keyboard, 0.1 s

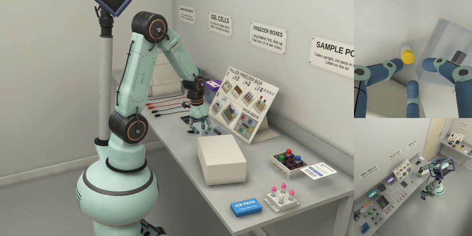R 92 720 1374, 15 98 11, 94 -17 29, 31, tips 0 -24 146, 21 12 147, -21 12 146. Base. Camera 813, -2 43 90, 100 4 0

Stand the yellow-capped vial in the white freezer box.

> a1
